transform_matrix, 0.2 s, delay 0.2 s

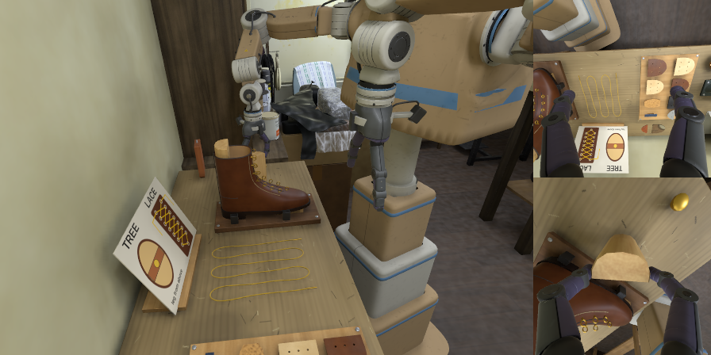R 335 -331 140, 0 0 -100, -95 -31 0, 68, tips 0 -44 146, 0 40 146. L 332 209 335, 0 0 -100, 35 94 0, 126, tips 0 75 146, 0 -74 147. Base. Camera 689 585 642, -34 -79 -51, -91 42 -5
right matrix: 0.308 -0.952 -0.004 0.335 -0.952 -0.308 0.003 -0.331 -0.004 0.003 -1.000 0.140; gripper: 0.068; thumb: 0.000 -0.044 0.146; index: 0.000 0.040 0.146
left matrix: -0.938 0.347 0.000 0.332 0.347 0.938 -0.005 0.209 -0.002 -0.004 -1.000 0.335; gripper: 0.126; thumb: 0.000 0.075 0.146; index: 0.000 -0.074 0.147
base: 0.000 0.000 0.000

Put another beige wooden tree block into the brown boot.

right matrix: 0.241 -0.971 -0.003 0.336 -0.971 -0.241 0.004 -0.331 -0.005 0.002 -1.000 0.183; gripper: 0.053; thumb: 0.000 -0.015 0.140; index: 0.000 -0.002 0.133
left matrix: -0.938 0.347 0.000 0.332 0.347 0.938 -0.006 0.209 -0.002 -0.005 -1.000 0.335
